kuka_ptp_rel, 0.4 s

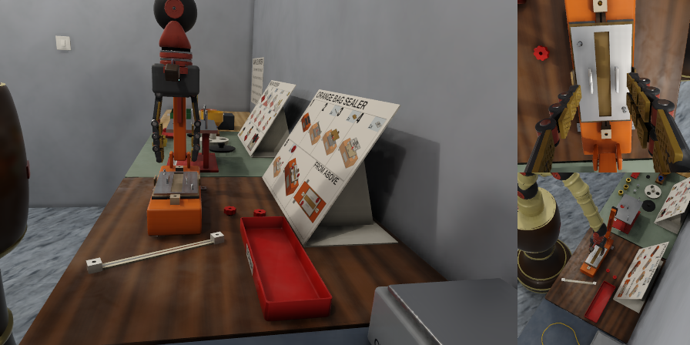R joints 22 14 40 99 0 27 -91, 481 -180 134, 0 0 -100, -93 36 0, 58. Torso joints 259. Base. Camera 242 -908 312, 50 82 -28, 86 -51 5

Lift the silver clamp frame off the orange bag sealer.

PTP_REL {A1 -0.04, A2 2.68, A3 1.31, A4 -1.36, A5 0.01, A6 -2.62, A7 0.02}
